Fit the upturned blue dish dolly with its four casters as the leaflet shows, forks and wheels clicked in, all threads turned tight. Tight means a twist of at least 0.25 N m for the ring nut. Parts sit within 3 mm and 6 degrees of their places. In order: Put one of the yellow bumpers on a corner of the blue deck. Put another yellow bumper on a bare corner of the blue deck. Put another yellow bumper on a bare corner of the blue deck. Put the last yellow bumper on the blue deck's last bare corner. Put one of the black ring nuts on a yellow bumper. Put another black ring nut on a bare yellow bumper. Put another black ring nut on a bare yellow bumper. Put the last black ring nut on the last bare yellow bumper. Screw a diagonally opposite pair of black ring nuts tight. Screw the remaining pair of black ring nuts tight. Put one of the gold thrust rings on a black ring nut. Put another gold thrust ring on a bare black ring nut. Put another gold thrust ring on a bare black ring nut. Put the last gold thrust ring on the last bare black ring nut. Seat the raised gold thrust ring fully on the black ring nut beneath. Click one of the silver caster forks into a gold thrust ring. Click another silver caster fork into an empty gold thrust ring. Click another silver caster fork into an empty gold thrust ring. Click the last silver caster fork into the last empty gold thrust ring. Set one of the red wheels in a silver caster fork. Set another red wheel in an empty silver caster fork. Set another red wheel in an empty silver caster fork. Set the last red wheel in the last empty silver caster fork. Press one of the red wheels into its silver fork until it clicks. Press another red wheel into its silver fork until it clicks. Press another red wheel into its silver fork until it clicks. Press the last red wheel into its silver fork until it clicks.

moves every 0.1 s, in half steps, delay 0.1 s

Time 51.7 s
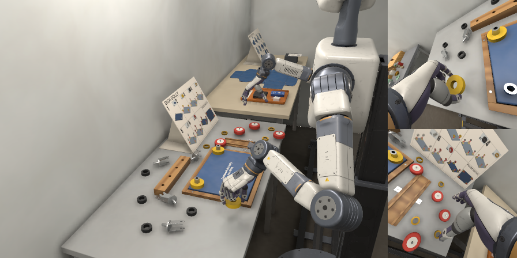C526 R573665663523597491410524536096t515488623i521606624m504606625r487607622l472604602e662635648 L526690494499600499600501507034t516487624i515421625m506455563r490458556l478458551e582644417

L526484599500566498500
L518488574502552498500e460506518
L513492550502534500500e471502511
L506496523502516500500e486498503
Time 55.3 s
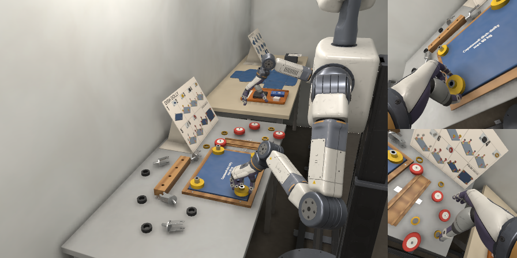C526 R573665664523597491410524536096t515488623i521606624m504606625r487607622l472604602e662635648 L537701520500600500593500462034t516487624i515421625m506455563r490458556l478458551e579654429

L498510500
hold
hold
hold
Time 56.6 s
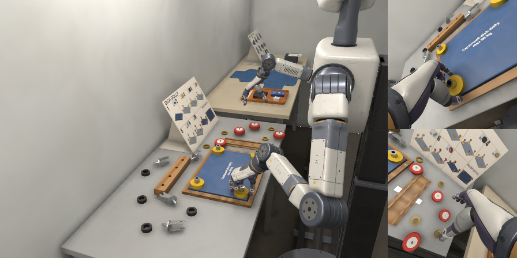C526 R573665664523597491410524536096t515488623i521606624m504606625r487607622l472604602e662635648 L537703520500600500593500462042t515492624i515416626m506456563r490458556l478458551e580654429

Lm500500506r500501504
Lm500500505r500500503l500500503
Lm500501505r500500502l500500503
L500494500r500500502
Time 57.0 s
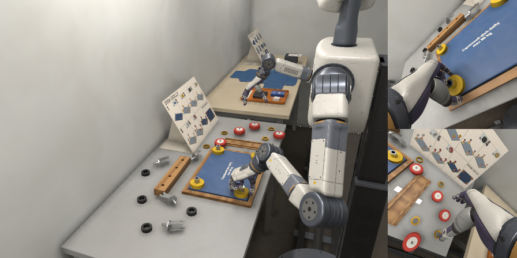C526 R573665664523597491410524536096t515488623i521606624m504606625r487607622l472604602e662635648 L537703520500600500593500462042t515492624i515415625m506456571r490460562l479461556e580654429

L500466500r500500502
L490438495500496500500r500500502l500500502e478494498
L454442477500480500500r500500502e472494501
L412468457500460500500r500500502e471498507
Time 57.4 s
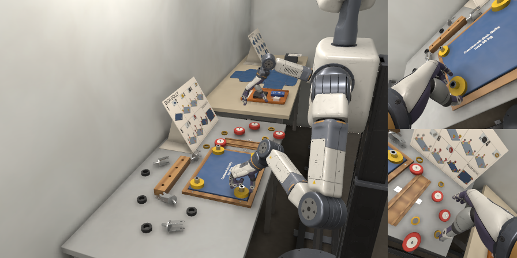C526 R573665663523597491410524536096t515488623i521606624m504606625r487607622l472604602e662635648 L536697520500600500593500463041t515492624i515415625m506457574r490460564l478461558e578653429

L383492442500446500500
L378502439500442498500
L376504437500442500500
L380506439500444500500
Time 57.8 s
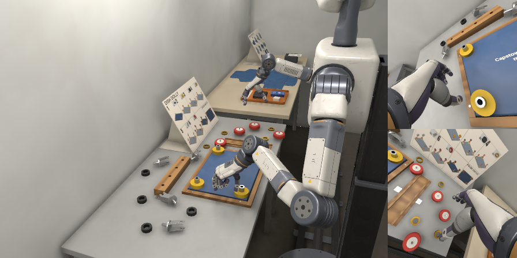C526 R573665663523597491410524536096t515488623i521606624m504606625r487607622l472604602e662635648 L517693511500600500600500492041t515492624i515415625m506457574r490460566l478461559e573654431

L391506444498448500500
L405506452498454500500
L426504462498464502500e469504529
L445502472500474502500
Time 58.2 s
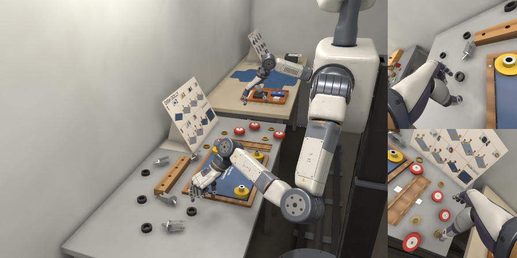C526 R573665664523597491410524536096t515488623i521606624m504606625r487607622l472604602e662635648 L494694499501600500595499530041t515492624i515415625m506457574r490460566l478461559e566657440

L469500485500486502500
hold
hold
hold
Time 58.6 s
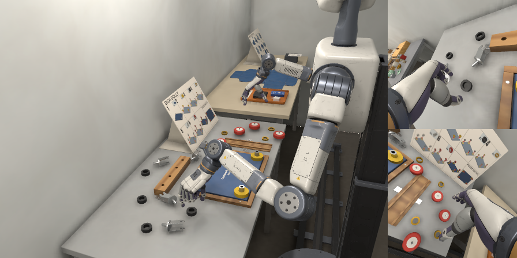C526 R573665663523597491410524536096t515488623i521606624m504606625r487607622l472604602e662635648 L488695496500600500592500539041t515492624i515415625m506457574r490460566l478461559e564656441

hold
hold
L495520510500488500500
L492540517500476500500
L492554521500474500500
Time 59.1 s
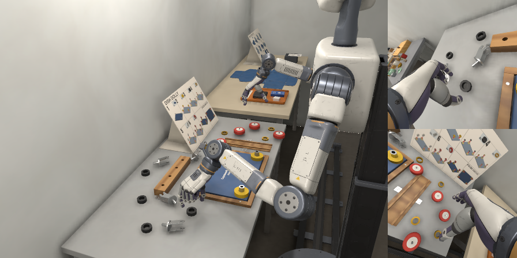C526 R573665663523597491410524536096t515488623i521606624m504606625r487607622l472604602e662635648 L488697497500600500591500542041t515492624i515415625m506457574r490460566l478461559e564657442

L495552514498482500500
L497542506
L500530502
L500518500
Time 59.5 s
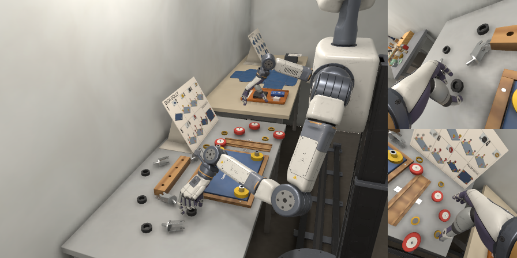C526 R573665664523597491410524536096t515488623i521606624m504606625r487607622l472604602e662635648 L487706500500600499585500552041t515492624i515415625m506457574r490460566l478461559e565661451

hold
hold
hold
Lt500494500i500506500
Lt500488500i500512500
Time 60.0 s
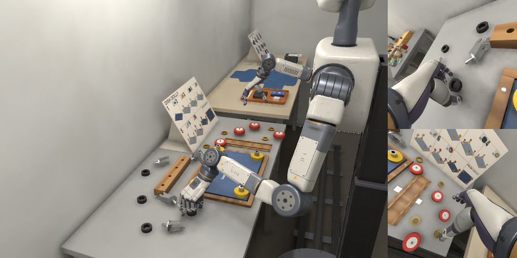C526 R573665664523597491410524536096t515488623i521606624m504606625r487607622l472604602e662635648 L487707500500600499586500552041t515492624i515415625m506457574r490460566l478461559e565661451

hold
Lt500490500i500512500
Lt500491500
Lt500491500
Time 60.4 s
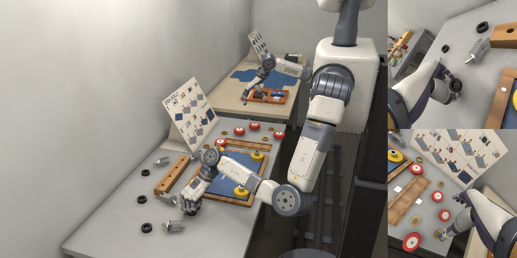C526 R573665664523597491410524536096t515488623i521606624m504606625r487607622l472604602e662635648 L487707500500600499586500552024t515481624i515427626m506457574r490460566l478461559e565661451

Lt500499499i500504499
Lt501494498i501512497m500500498r500500498l501500498
Lt501487497i502519495m500500497r500500497
Lt501483496i502518495m500500497l501499497
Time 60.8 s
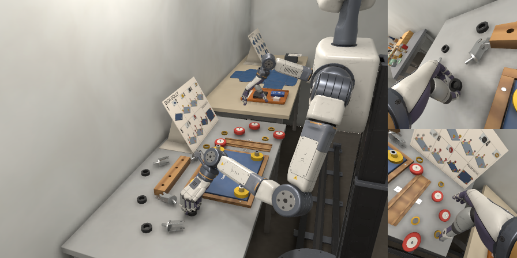C526 R573665663523597491410524536096t515488623i521606624m504606625r487607622l472604602e662635648 L487707500500600499586500552021t515480624i515431625m506457573r490460565l479461559e565661451

Lt502480495i503518495m500500497r500500497
Lm500500497r500500497l501500498
Li502518495m500500497l500500498
Lt502481496m500500497r500500497l500500498
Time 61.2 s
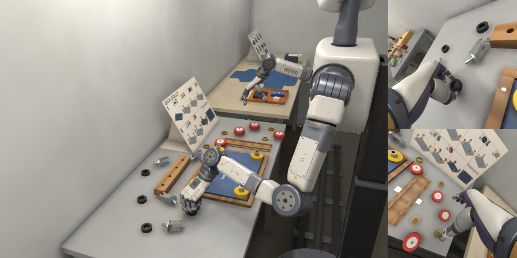C526 R573665664523597491410524536096t515488623i521606624m504606625r487607622l472604602e662635648 L487707500500600499586500552019t515479624i516432625m506457570r490460562l479460556e565661451

hold
Lm500500497r500499497l500499498
L502482502
L503450508502502500500m500500497r500499498l500499498
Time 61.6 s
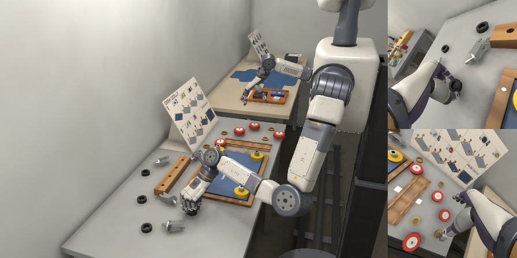C526 R573665664523597491410524536096t515488623i521606624m504606625r487607622l472604602e662635648 L487707500500600499586500552020t515479624i515432625m506457566r490460559l479460553e565661451

L506430535502514500500e478492498
L516434576500534500500e471492511
L527448611498548500500m500499499r499499499l500499499e469496527
L531456628500556500500
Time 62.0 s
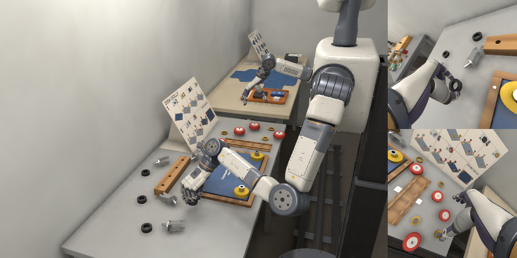C526 R573665663523597491410524536096t515488623i521606624m504606625r487607622l472604602e662635648 L489697506500600500590500544020t515479624i515432625m506457564r490459557l478459552e562660451

L530462632500558500500
L530468632500558500500m500499499r500498499
L530472632500556500500
L530474632502556500500e464494559
